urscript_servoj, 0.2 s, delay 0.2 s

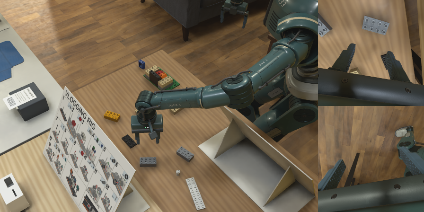R joints 55 84 -82 125 71 -70 -37, 308 -357 84, 0 -1 -100, -99 16 0, 110. L joints 87 63 -110 63 100 -69 -71, 486 525 99, 0 0 -100, 94 35 0, 61. Torso joints 391. Base. Camera 204 1268 1144, 21 -65 -73, -95 -30 0
servoj([0.9567, 1.4712, -1.4310, 2.1785, 1.2359, -1.2292, -0.6424]) # right
rq_move(0) # right
servoj([1.5177, 1.1056, -1.9219, 1.1010, 1.7399, -1.2062, -1.2466]) # left
rq_move(112) # left
set_torso([0.391])
set_base([0.000, 0.000, 0.0000])

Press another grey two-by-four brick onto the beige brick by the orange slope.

servoj([0.9556, 1.4699, -1.4322, 2.1770, 1.2339, -1.2275, -0.6420]) # right
servoj([1.4527, 1.0983, -1.9147, 0.9674, 1.7929, -1.1752, -1.4135]) # left
set_base([0.000, 0.000, 0.0003])
